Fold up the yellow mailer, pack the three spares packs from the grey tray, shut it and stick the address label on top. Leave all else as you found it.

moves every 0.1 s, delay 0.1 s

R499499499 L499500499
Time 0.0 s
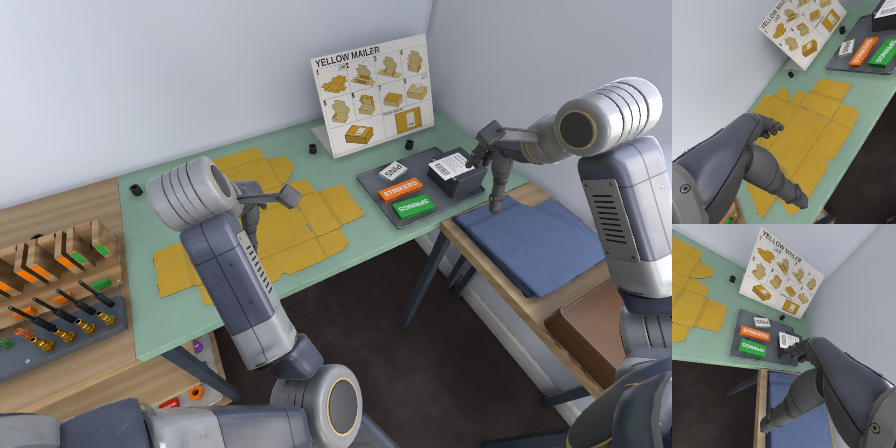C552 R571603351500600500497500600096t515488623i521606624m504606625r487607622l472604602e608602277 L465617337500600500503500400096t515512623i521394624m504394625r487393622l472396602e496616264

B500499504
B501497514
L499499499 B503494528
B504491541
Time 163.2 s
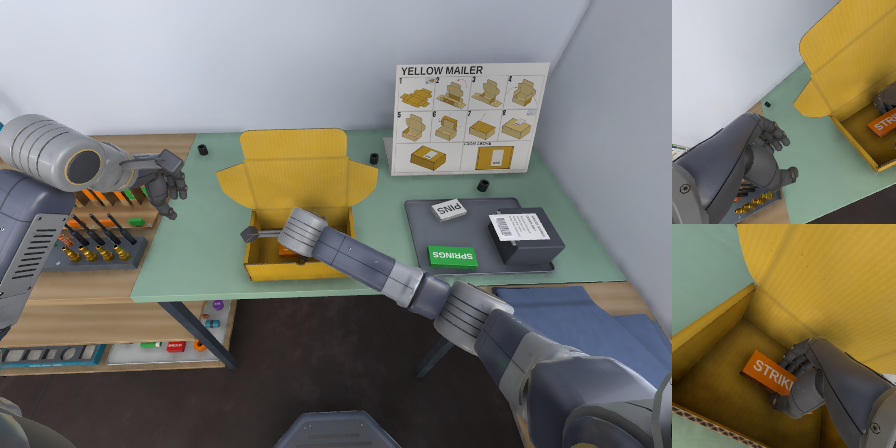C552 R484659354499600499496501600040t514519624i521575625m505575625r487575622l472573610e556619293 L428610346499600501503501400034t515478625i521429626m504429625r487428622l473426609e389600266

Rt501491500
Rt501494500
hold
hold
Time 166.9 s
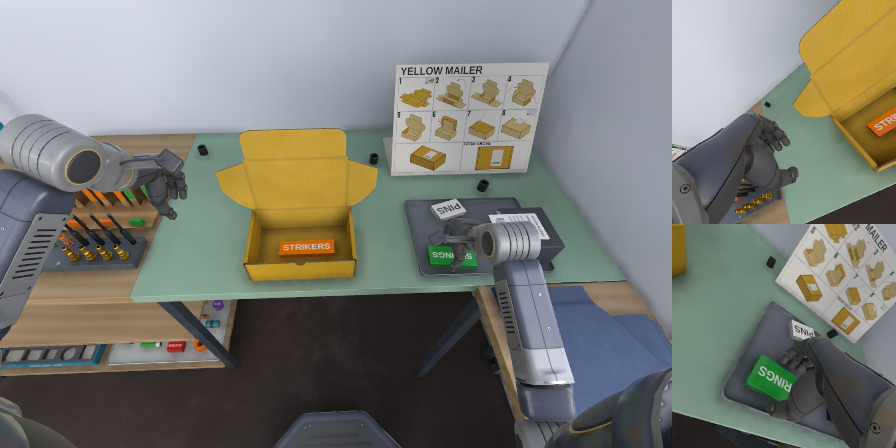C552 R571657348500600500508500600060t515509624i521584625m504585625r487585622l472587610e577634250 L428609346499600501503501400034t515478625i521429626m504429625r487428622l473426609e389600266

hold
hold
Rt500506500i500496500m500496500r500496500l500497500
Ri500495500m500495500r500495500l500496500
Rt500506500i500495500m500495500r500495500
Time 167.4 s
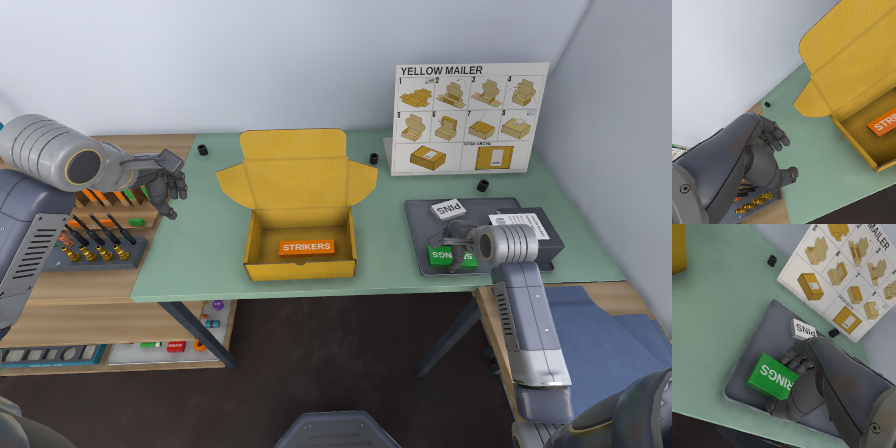C552 R571658348500600500508500600055t515512624i521582625m504583625r487583622l472585610e576634249 L428609346499600501503501400034t515478625i521429626m504429625r487428622l473426609e389600266

Rt500504500i500495500m500495500r500495500l500497499
Rt500499500i500495500m499495500r500495500l500497500
R501499499t500502500i500499500m499500500r500495500l500494500
Rt500510499i500498500m500500499r500499499
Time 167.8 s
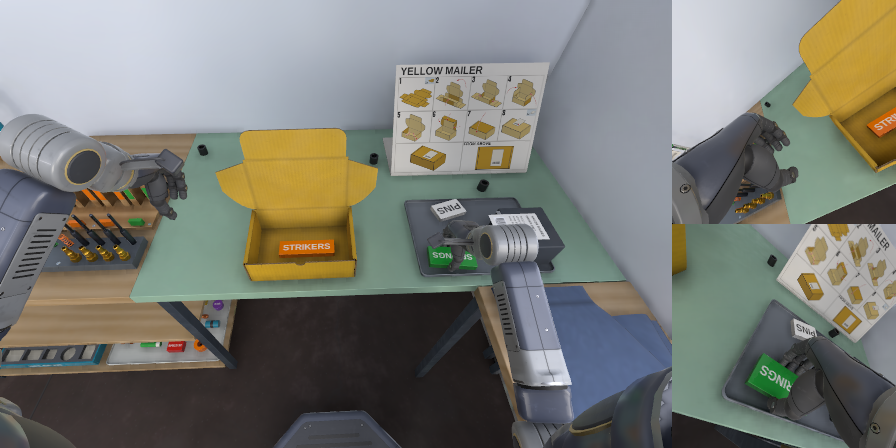C552 R571658348500600500508500600050t515513625i521577626m504577625r487577622l472580609e576634249 L428609346499600501503501400034t515478625i521429626m504429625r487428622l473426609e389600266

Rt501517498i500496499m500499499r500499499
Ri499494499m500497499
Rt500515498i499491499m500495500r501498500l500498500
hold
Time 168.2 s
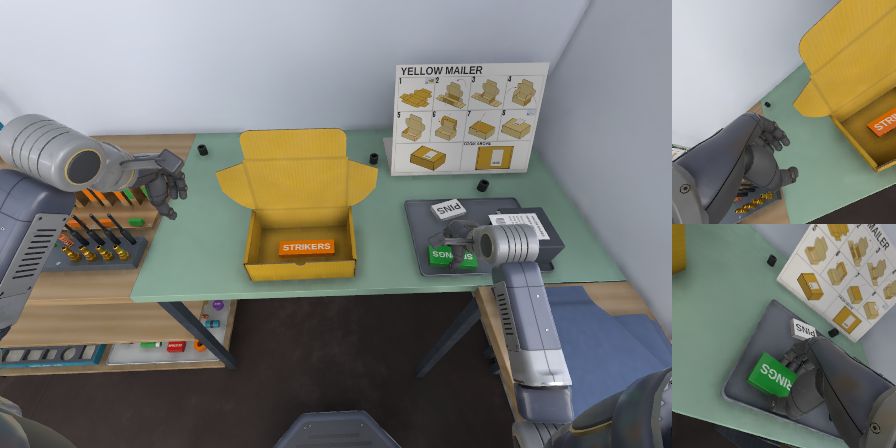C552 R571658347500600500508500600047t516517624i521579625m504579625r487578622l472576609e576634249 L428609346499600501503501400034t515478625i521429626m504429625r487428622l473426609e389600266

Ri500491499
R500498500
R500489499
R500478499
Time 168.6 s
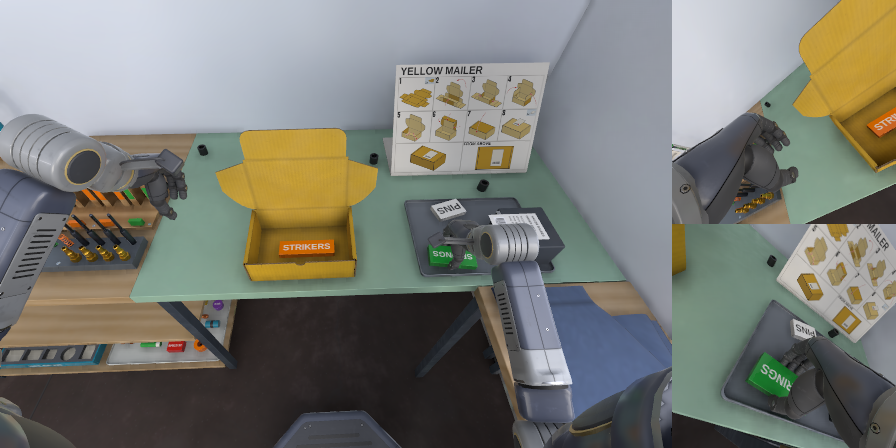C552 R571658348500600500508500600047t516516625i521578625m504578626r488578622l472575609e577634249 L428609346499600501503501400034t515478625i521429626m504429625r487428622l473426609e389600266

R500466499e522490516
R499458499
R490457499500499500500
R477462499
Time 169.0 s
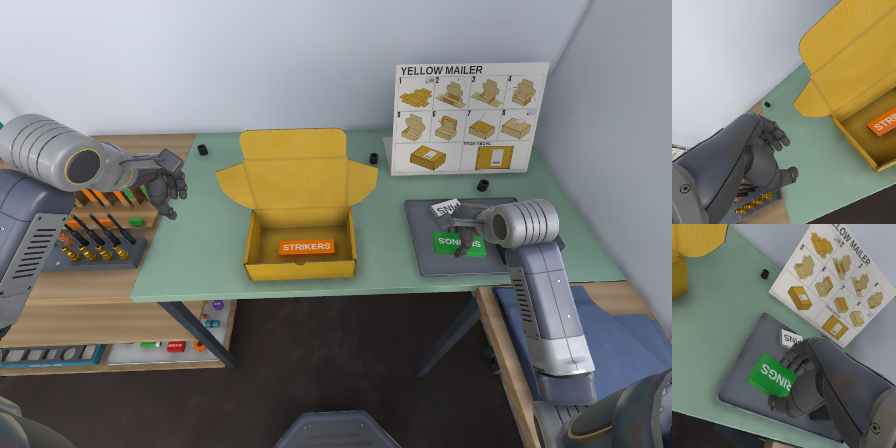C552 R570642347500600500508500600047t516516625i521578625m504578626r488578622l472574609e584631255 L428609346499600501503501400034t515478625i521429626m504429625r487428622l473426609e389600266

R456476497499498500500
R439488497500496500500e495492529
R431494498500496500500e490492533
R430497500500497500500e484490538
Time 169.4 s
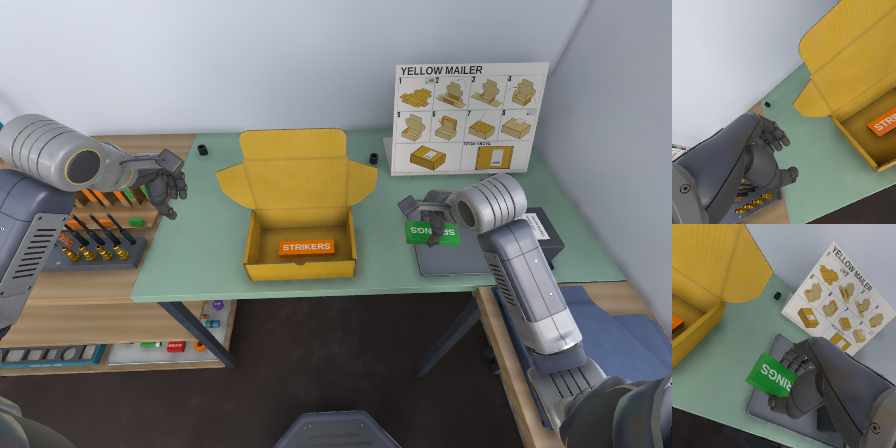C552 R549633347500600500504500600047t516516625i521578625m504578626r488578622l472574609e586627267 L428609346499600501503501400034t515478625i521429626m504429625r487428622l473426609e389600266

R432498503500497501500t499515498r500498500e479489540
R434498505e475486540
R435499507500498500500
R435499508500498500500
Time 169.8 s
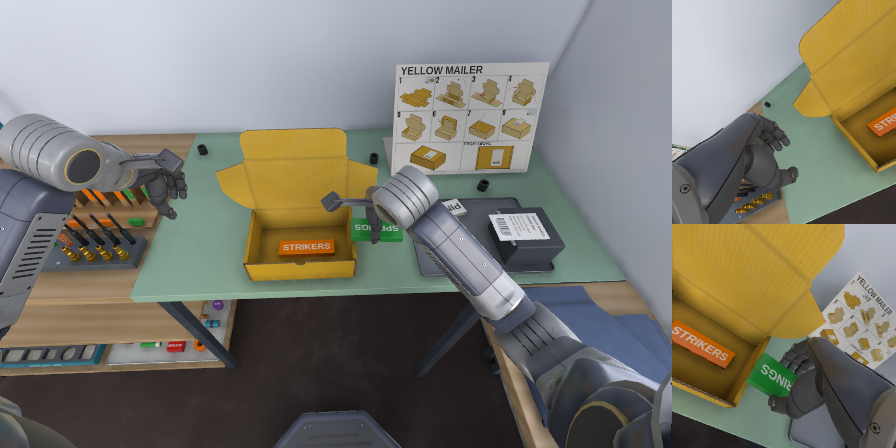C552 R519632349500600499501501600047t515516625i521578625m504578626r488578622l472574609e578621284 L428609346499600501503501400034t515478625i521429626m504429625r487428622l473426609e389600266

R435498508501498501500
R437499507501497501500e460481527
R448506505e467485518
R463513503
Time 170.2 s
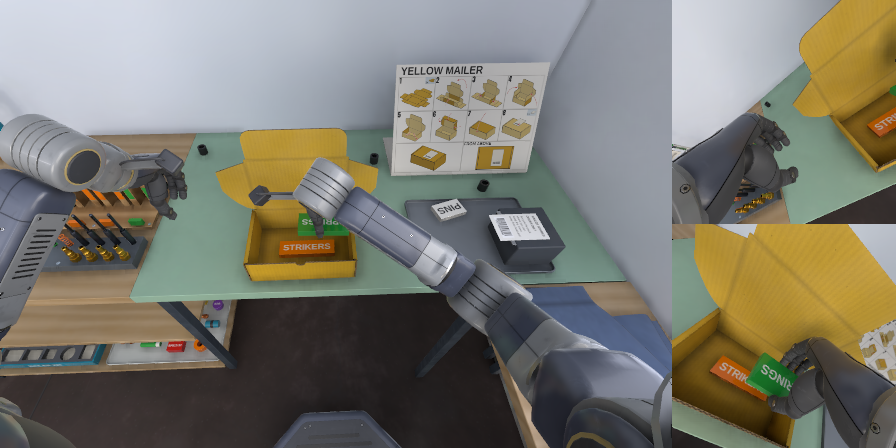C552 R491633353500600499497501600047t515516625i521578625m504578626r488578622l472574609e561613299 L428610346499600501503501400034t515478625i521429626m504429625r487428622l473426609e389600266

R481510501
R495503500
hold
hold
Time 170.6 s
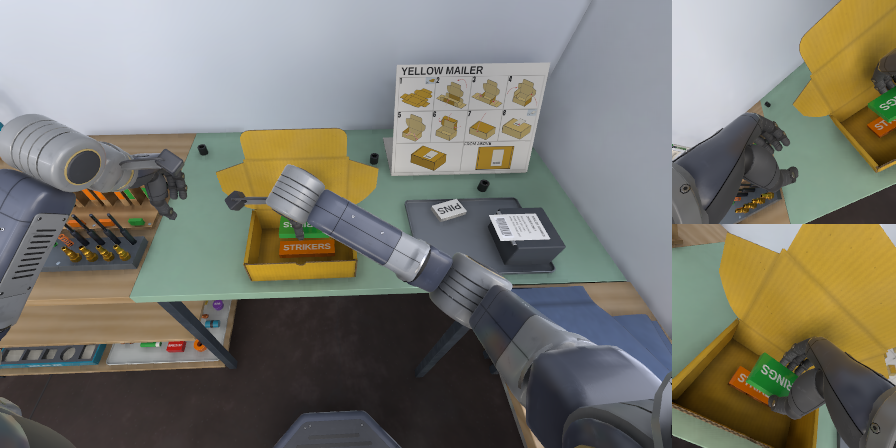C552 R484636354500600499497501600047t515516625i521578625m504578626r488578622l472574609e554611301 L428609346499600501503501400034t515478625i521429626m504429625r487428622l473426609e389600266

hold
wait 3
R502499500
hold
hold
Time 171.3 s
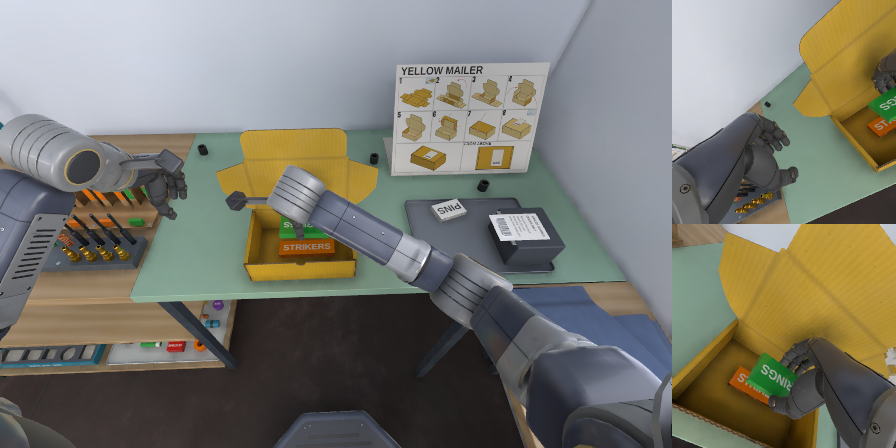C552 R484636354500600499497500600047t515516625i521578625m504578626r488578622l472574609e554612301 L428609346499600501503501400034t515478625i521429626m504429625r487428622l473426609e389600266

hold
R501513499
R501527499
R502532499
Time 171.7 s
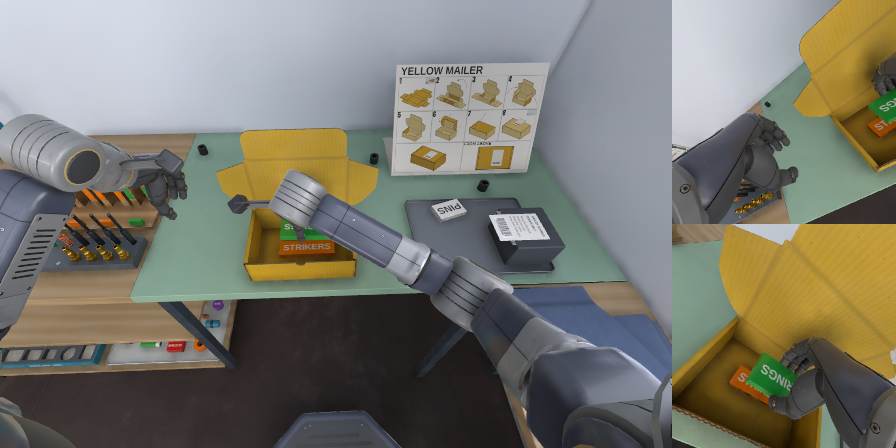C552 R484640354500600499497501600047t515516625i521578625m504578626r488578622l472574609e554613300 L428609346499600501503501400034t515478625i521429626m504429625r487428622l473426609e389600266

R502529499
R501523498
R501516498e502503497
R501510499
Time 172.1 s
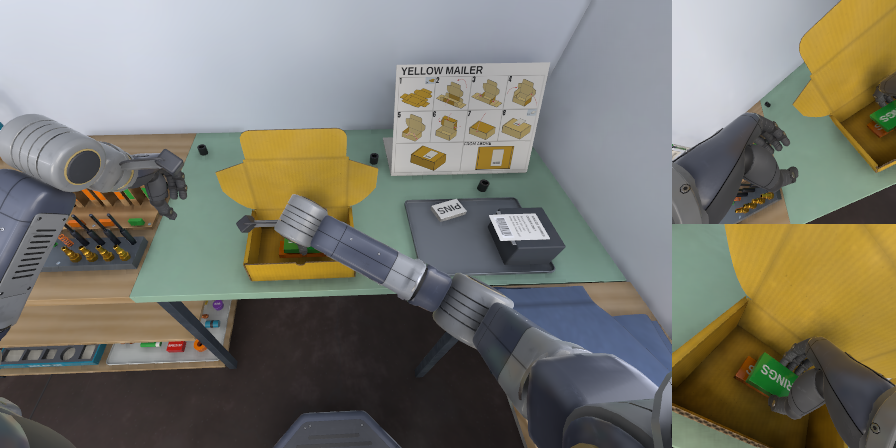C552 R484652354500600499497501600047t515516625i521578625m504578626r488578622l472574609e555617295 L428609346499600501503501400034t515478625i521429626m504429625r487428622l473426609e389600266

R501507500
R501504499
hold
hold
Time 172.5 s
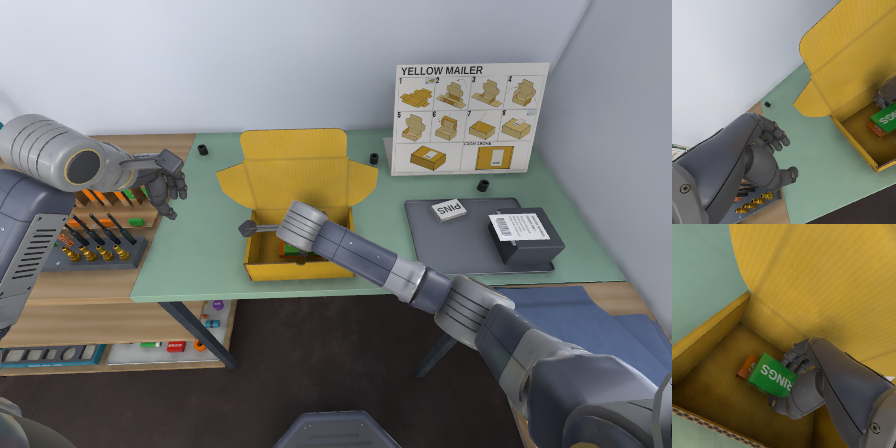C552 R484655355500600500497500600047t515516625i521578625m504578626r488578622l472574609e556618295 L428609346499600501503501400034t515478625i521429626m504429625r487428622l473426609e389600266

Rt500511498i500494499r499499500
Rt500504500i500498500m500499500r500499500
Rt500499500i500501500m500501500r500501500l500501500
Rt500498500i500502500m500502500r501502500l500503500
Rt500497500i500503500m500504500r500504500l500504500
Rt500496500i500504500m500504500r500505500l500505500
Rt500493500i500507500m500506500r500507500l500511500
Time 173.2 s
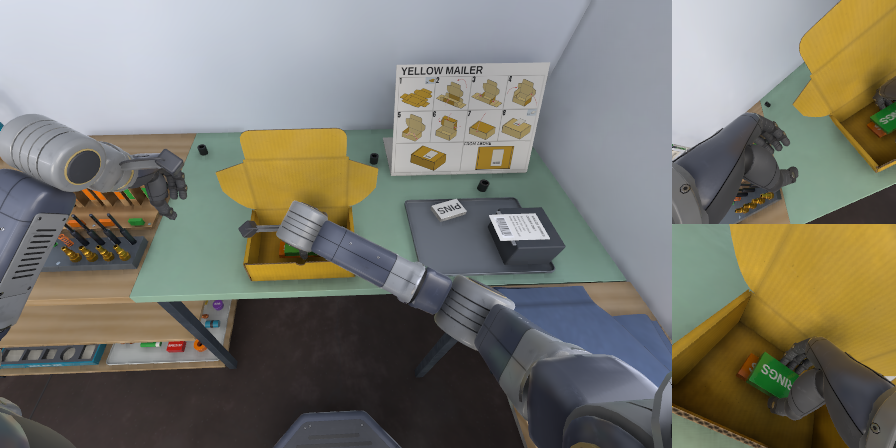C552 R484655354500600499497501600052t515513625i521580625m504581626r488580622l472577609e556618295 L428610346499600501503501400034t515478625i521429626m504429625r487428622l473426609e389600266

Ri500505500
Rt500497500
Rl500501500
hold
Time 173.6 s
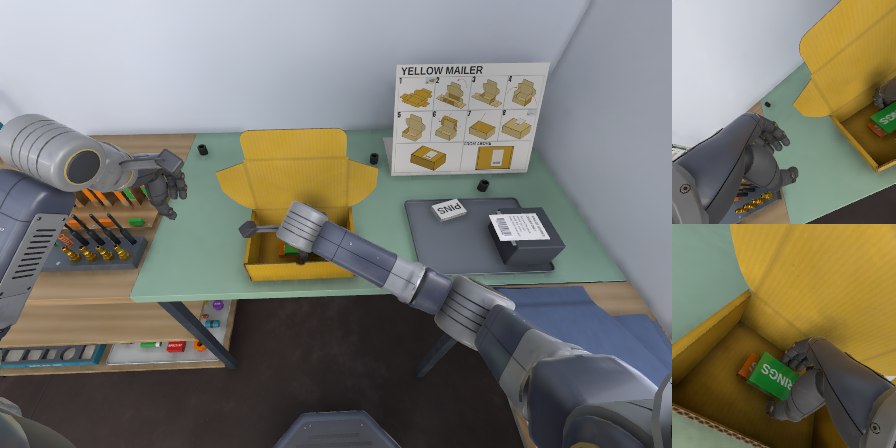C552 R484655354500600499497501600064t515507625i521586625m504586626r488587622l472589609e556618295 L428609346499600501503501400034t515478625i521429626m504429625r487428622l473426609e389600266

hold
R500496499
R500478499l500501500
R502459499500499500500
R507454500
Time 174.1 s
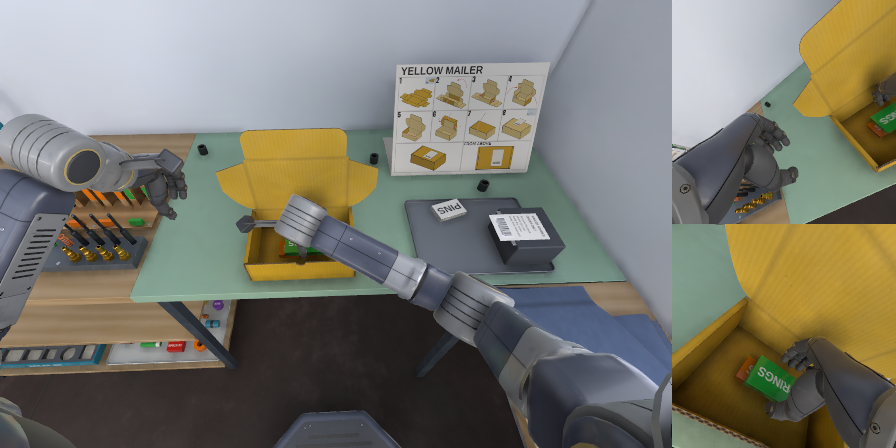C552 R484649354500600500497500600064t515507625i521586625m504586626r488587622l472589609e556617296 L428609346499600501503501400034t515478625i521429626m504429625r487428622l473426609e389600266

R516459500500499500500e509488511
R539473500500497500500e528498499
R561487501500495500500e543510484
R571496501499494500500e548515473
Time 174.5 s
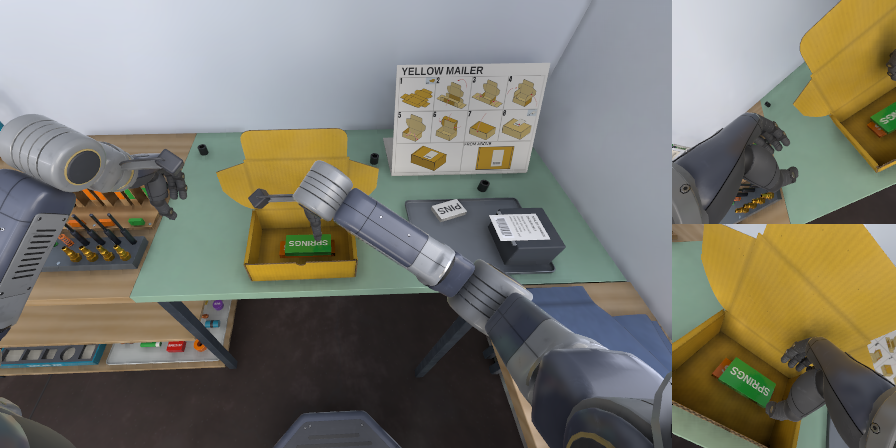C552 R496634354500600500493500600064t515507625i521586625m504586626r488587622l473588609e562614298 L428610346499600501503501400034t515478625i521429626m504429625r487428622l473426609e390600266

R573498501500494500500e545514469
R572498504500493500500
R571498508500493500500
R569499516500494499500
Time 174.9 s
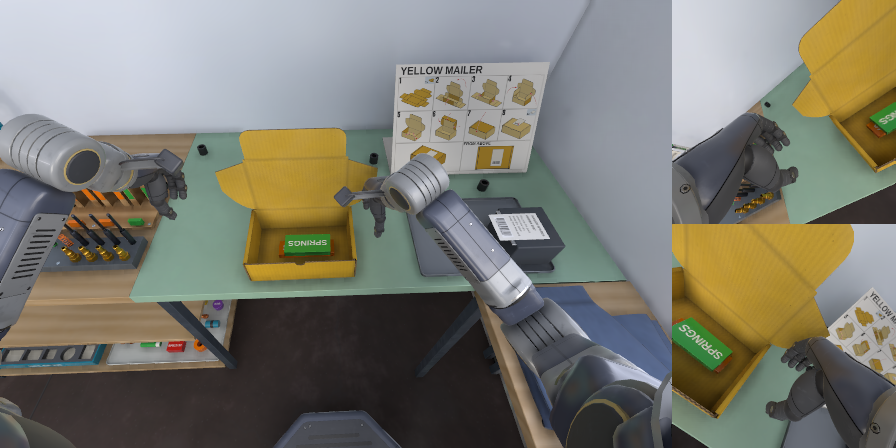C552 R527633356499600500483500599064t515507625i521586625m504586626r488587622l473588609e580620285 L428609346499600501503501400034t515478625i521429626m504429625r487428622l473426609e389600266

R566501524500493499500e525492490
R563502533500493500500e524484501
R560502539500493500500
R557503541500493500500
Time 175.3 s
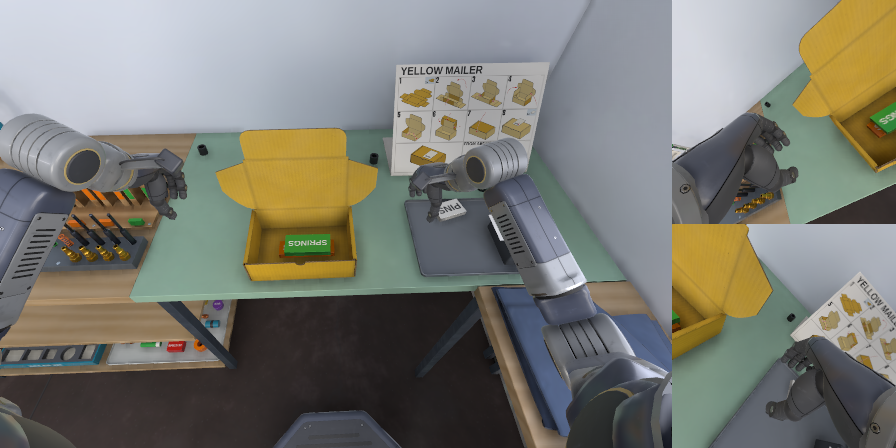C552 R556634368500600499473501596064t515507625i521586625m504586626r488587622l473588609e592617279 L428609346499600501503501400034t515478625i521429626m504429625r487428622l473426609e389600266

R552507538500493500500
R535519526501495499500
R517528512
R504521503
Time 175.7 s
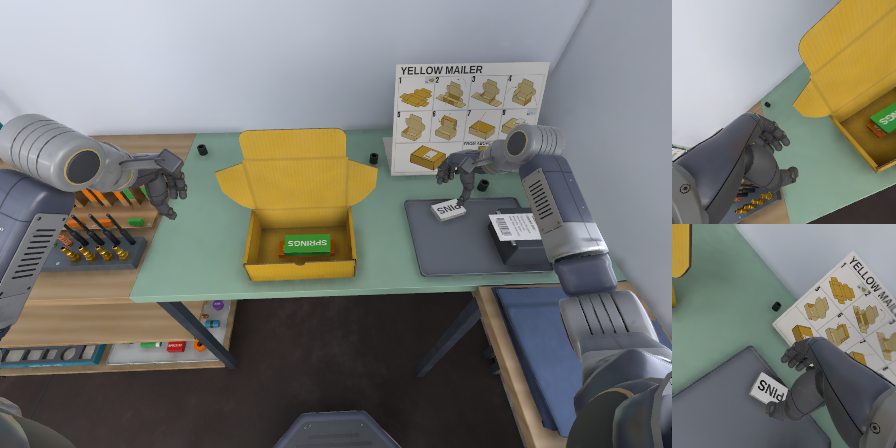C552 R575640382500600499465501594064t515507625i521586625m504586626r488587622l473588609e596609285 L428609346499600501503501400034t515478625i521429626m504429625r487428622l473426609e389600266

R500507500
hold
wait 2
R499500499
R498500499
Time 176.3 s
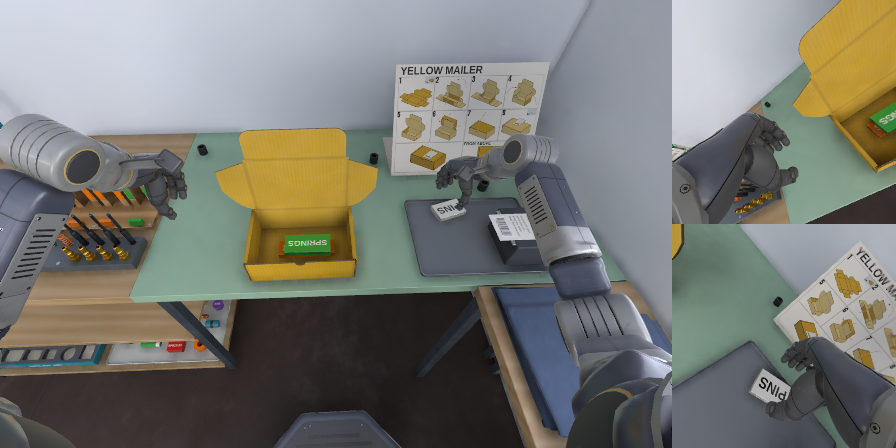C552 R576643383500600500465500594064t515507625i521586625m504586626r488587622l473588609e595611284 L428609346499600501503501400034t515478625i521429626m504429625r487428622l473426609e389600266

R498499499
hold
hold
hold
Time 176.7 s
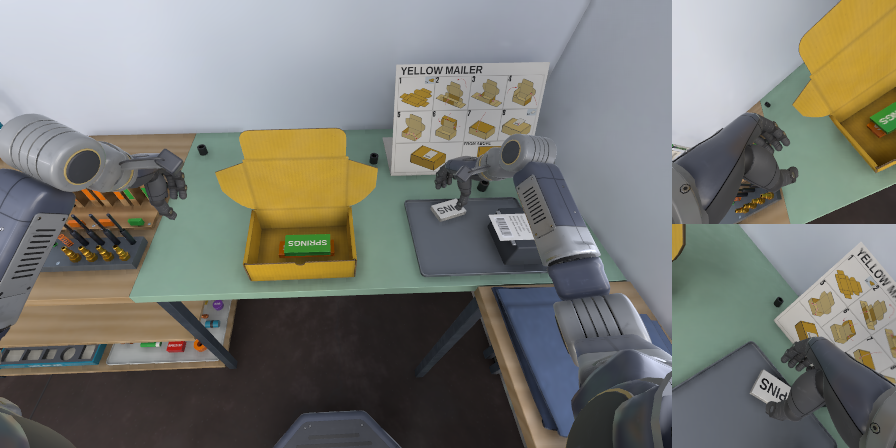C552 R575643383500600500465500594064t515507625i521586625m504586626r488587622l473588609e595611285 L428609346499600501503501400034t515478625i521429626m504429625r487428622l473426609e389600266

R500510499t500501500i500499500m500499500r500497500l500498500
R500521499500502500500t500506500i500497500m500498500l500498500
R500524499t500501500i500499500m500499500l500499499
R500522500500502500500t500506500i500497500m500498500l499502499
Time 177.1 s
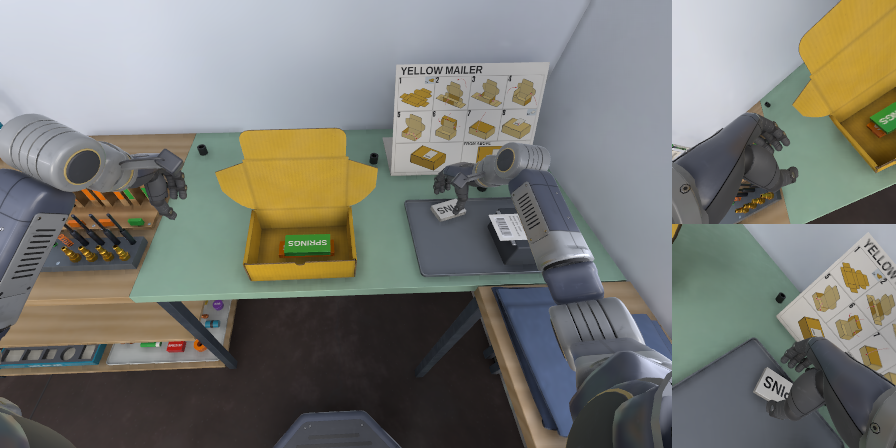C552 R575649383500600499466501594060t515510625i521585625m504585626r488585622l473584611e594612284 L428609346499600501503501400034t515478625i521429626m504429625r487428622l473426609e389600266

R500517499t500499500i500500499m501500500l499504498e498502498
R500513498t500504500i500497500m500498500l499503498
R501510499t500498500i500501500m500499500
R500510499
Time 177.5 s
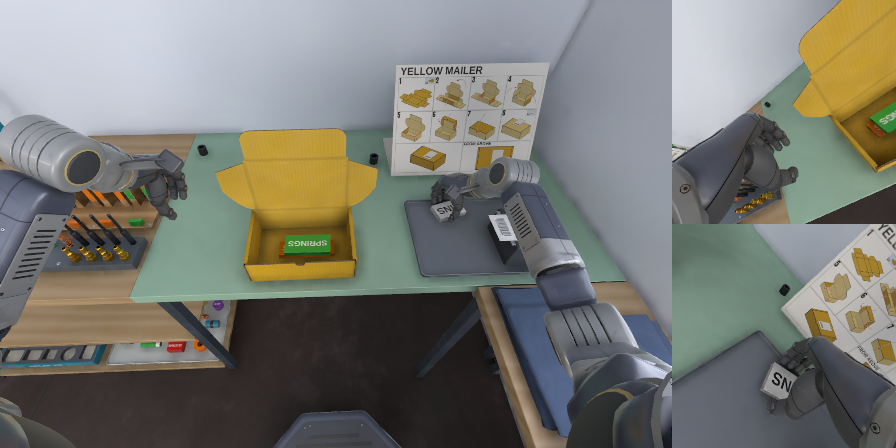C552 R575657383500600499467501595056t515512625i521583625m504584626r488584622l474583611e592614282 L428610346499600501503501400034t515478625i521429626m504429625r487428622l473426609e389600266

R500506499i500501500
hold
hold
Rt500504500i500496500m500495500r500496500l499504498
Ri500495500r500495500l499503498
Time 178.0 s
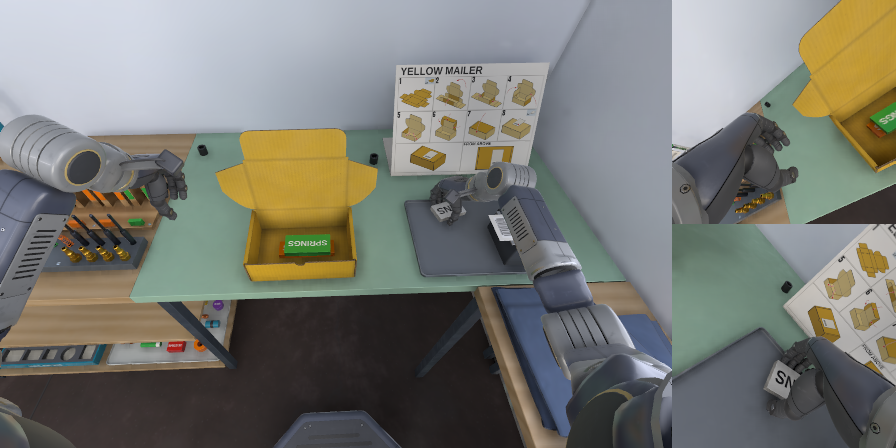C552 R575659383500600499467501595058t515510625i521584625m504584626r488584622l474583611e592615282 L428610346499600501503501400034t515478625i521429626m504429625r487428622l473426609e389600266

Rt500504500i500495500m500494500r500495500l499503498
Rt500504499i500495500m500501499r500495500l499503498
R500498499t500504499i500495500r500495500l499503498
Rt500499500i500495500m500502500r500498500l499504498
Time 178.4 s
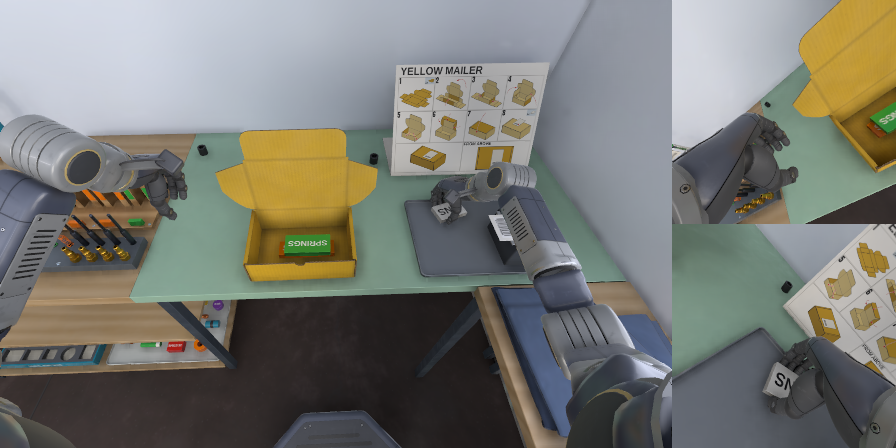C552 R575659383500600499467501595049t515515624i521578625m504580625r488578622l474582611e592615282 L428610346499600501503501400034t515478625i521429626m504429625r487428622l473426609e389600266

Rt500505500i500499500m500497500l499496498
Rt501511499i500497500m500495500r500498499l499493498
Rt501517497i500496499m500494499
Rt500514498i500494499r500497499
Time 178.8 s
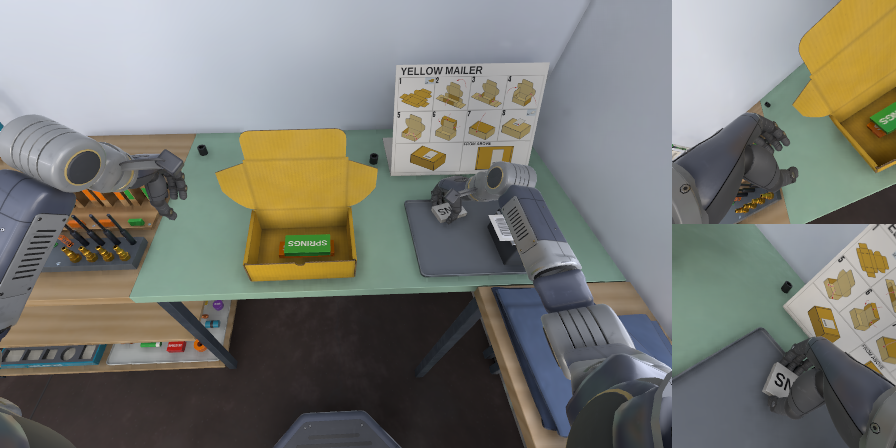C552 R575659383500600499467501595046t516516624i521577626m504578625r488577622l473576609e592615282 L428610346499600501503501400034t515478625i521429626m504429625r487428622l473426609e389600266

Rt500514498i500491499m500495500l499498500
Rm500495499
R500498499l500498500
R500489499
R500478499
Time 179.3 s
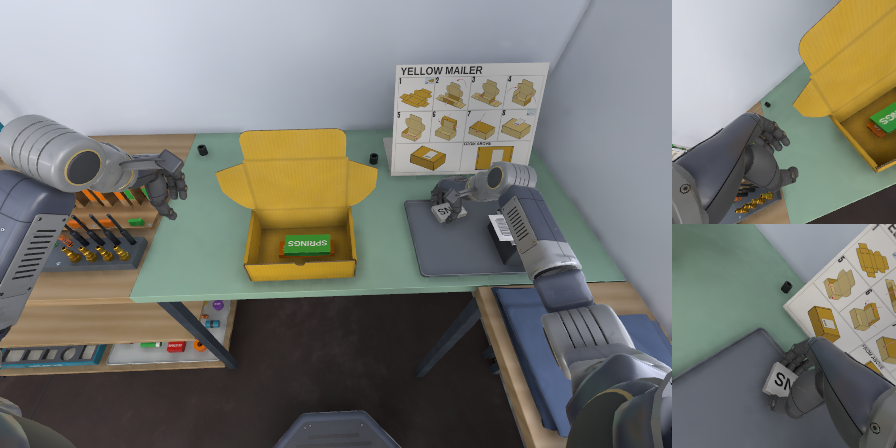C552 R575659383500600499467501595045t516517624i521576626m504577625r488577621l472574609e592615282 L428610346499600501503501400034t515478625i521429626m504429625r487428622l473426609e389600266

R500466499
R499458498
R493457494500501500500
R484462487500502500500e506494502
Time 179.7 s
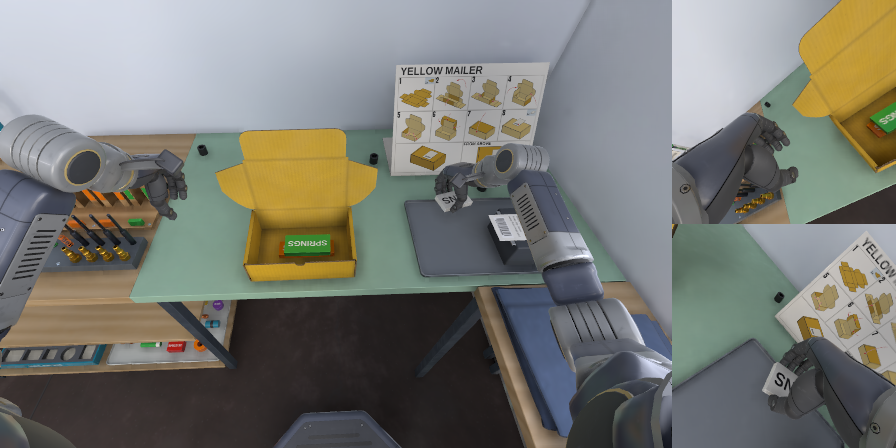C552 R575646382500600500468501595045t516516624i521576626m504577625r488576621l473573609e594612284 L428610346499600501503501400034t515478625i521429626m504429625r487428622l473426609e389600266

R468475474500504500500t499515498r500498500e501505494
R453487463500505500500e493515488
R446493459500506500500e487519488
R444495459499506500500e483517493
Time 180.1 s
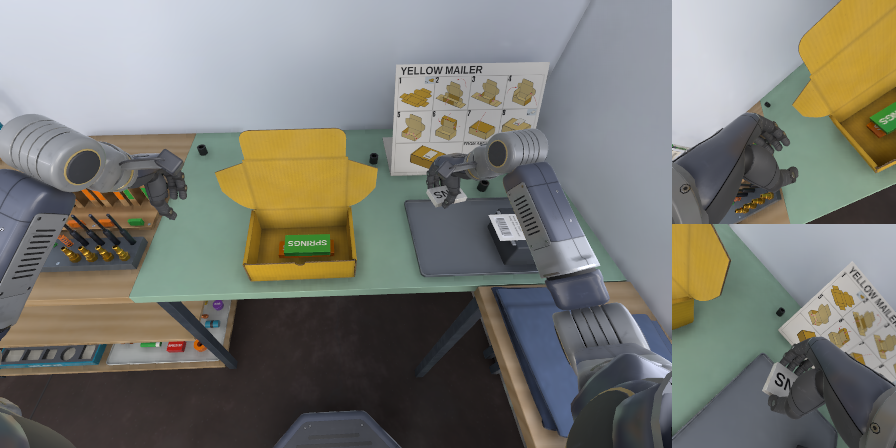C552 R561634372500600500473500596045t515516624i521576626m504577625r487577622l473573609e594614281 L428609346499600501503501400034t515478625i521429626m504429625r487428622l473426609e389600266

R441497465499506501500e481512501
R439498472500506500500e479506510
R439498481500505500500
R438498489499505500500
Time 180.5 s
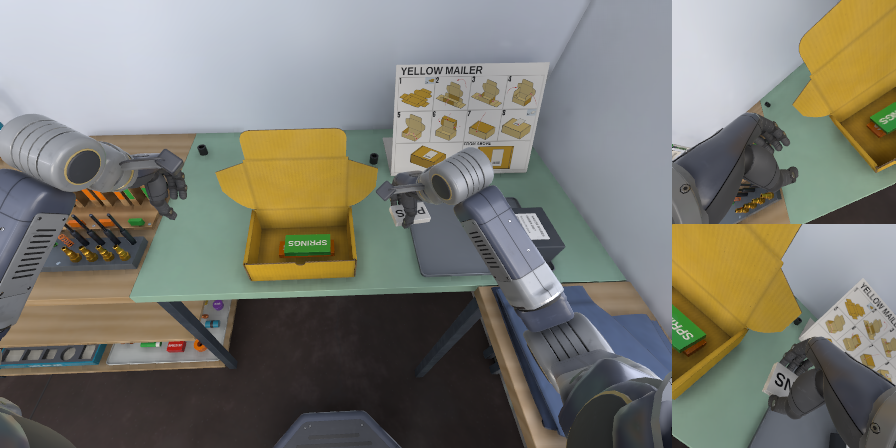C552 R536633358500600500482500598045t515516624i521576626m504577625r487577622l473573609e586620281 L428609346499600501503501400034t515478625i521429626m504429625r487428622l473426609e389600266

R437499494499505500500
R436499496500505500500e463487531
R435498497500505501500e459483530
R437499497500505501500e456483525
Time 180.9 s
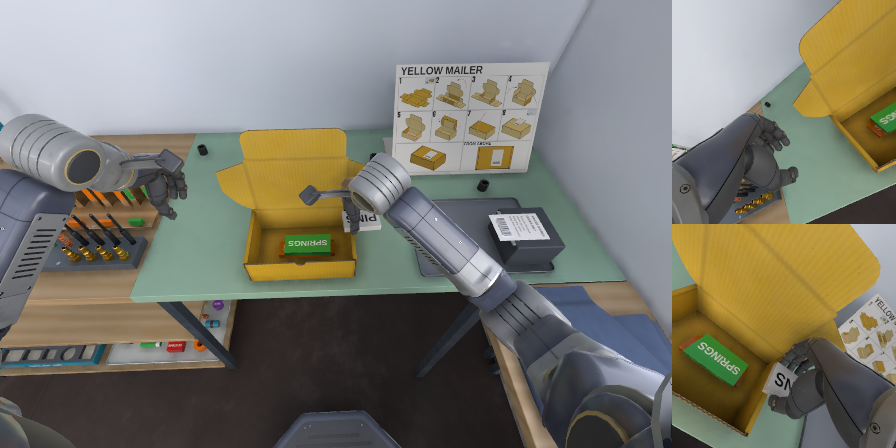C552 R508633355501600499490501599045t515516624i521576626m504577625r487577622l473573609e572616293 L428609346499600501503501400034t515478625i521429626m504429625r487428622l473426609e389600266

R449506497500504500500e462489515
R463512497501502500500e473495507
R482509499501501501500
R496503499
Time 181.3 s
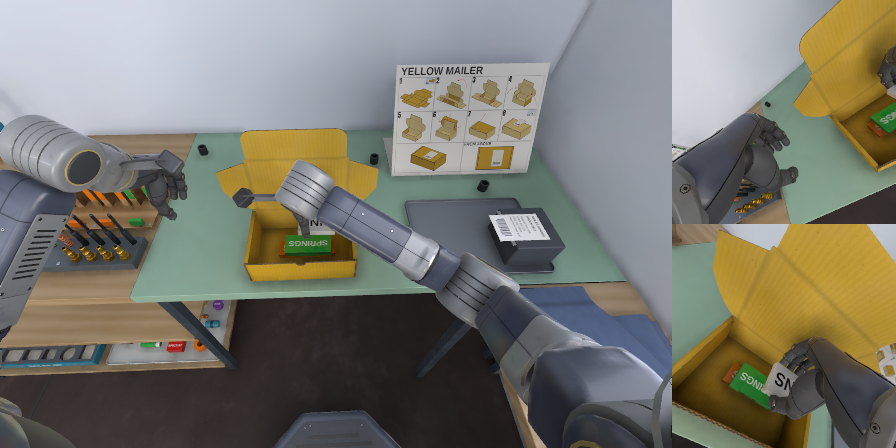C552 R485635354501600499496501600045t515516625i521576626m504577625r487577622l473573609e556611301 L428610346499600501503501400034t515478625i521429626m504429625r487428622l473426609e390600266

hold
hold
hold
hold
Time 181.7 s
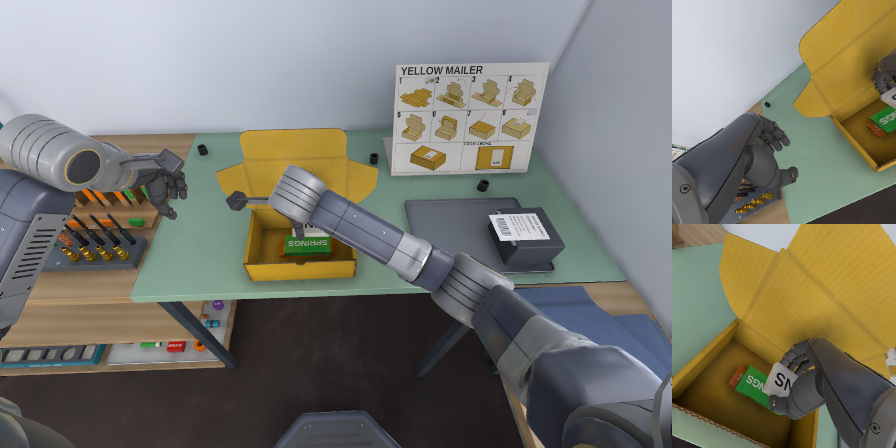C552 R484636354500600499496501600045t515516625i521576626m504577625r487577622l473573609e554611301 L428609346499600501503501400034t515478625i521429626m504429625r487428622l473426609e389600266

hold
hold
R502498499
hold
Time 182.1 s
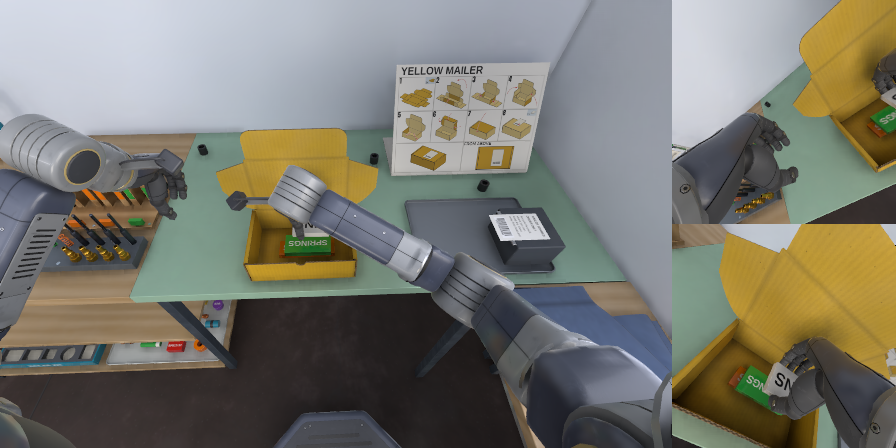C552 R484636354500600499496501600045t515516625i521576626m504577625r487577622l473573609e555611301 L428609346499600501503501400034t515478625i521429626m504429625r487428622l473426609e389600266

R502499499
hold
hold
R501515499
R501530499
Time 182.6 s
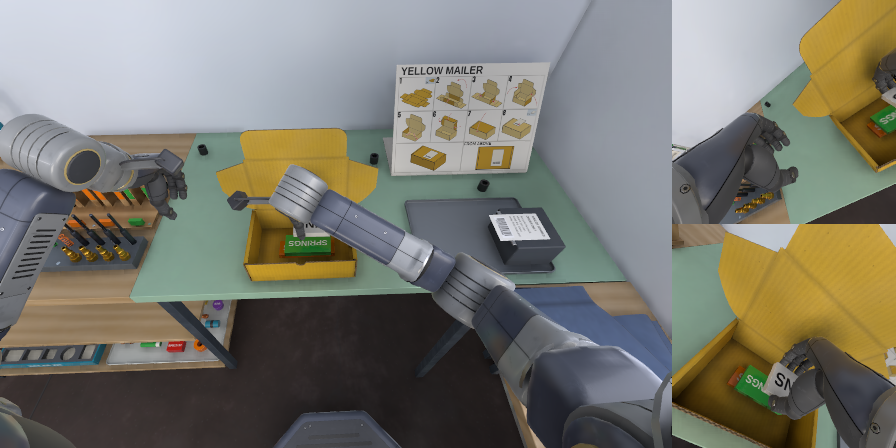C552 R484636354500600499496501600045t515516625i521576626m504577625r487577622l473573609e555611301 L428609346499600501503501400034t515478625i521429626m504429625r487428622l473426609e389600266

R501530499
R501523499
R501516499
R501510499
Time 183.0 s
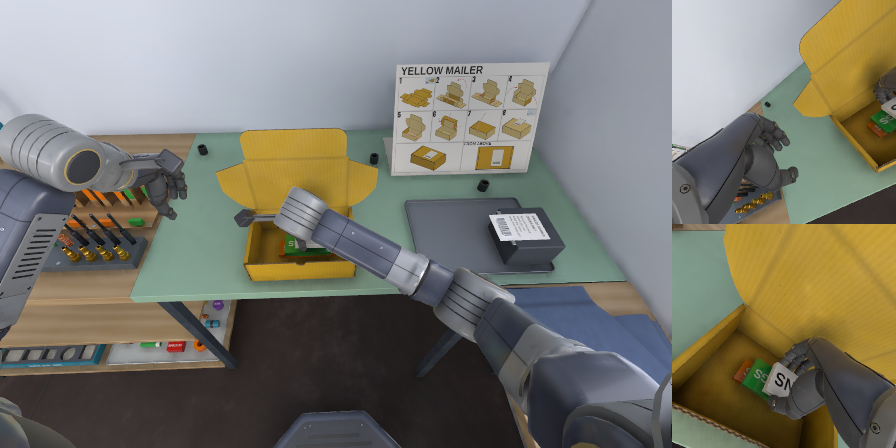C552 R484648354500600499496501600045t515516625i521576626m504577625r487577622l473573609e556616296 L428609346499600501503501400034t515478625i521429626m504429625r487428622l473426609e389600266

R501504499
R501500499
hold
hold
